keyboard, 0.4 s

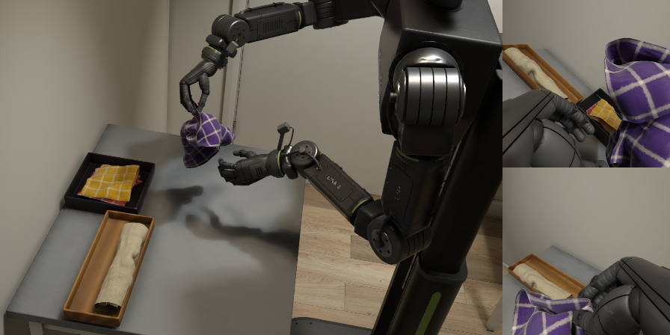R -39 824 1206, 18 81 -56, -98 11 -16, 0, tips 14 36 103, 19 47 105, 4 44 104, -11 40 103, -23 43 92. L 47 926 1167, -53 36 76, 75 -21 63, 30, tips 13 -18 104, 18 -60 105, 3 -61 105, -10 -61 102, -23 -63 92. Base. Camera 1111, 7 63 77, 99 -11 0

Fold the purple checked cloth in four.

L> a8 f3 w11 middle 0 1 0 ring 0 1 0 little 0 1 0
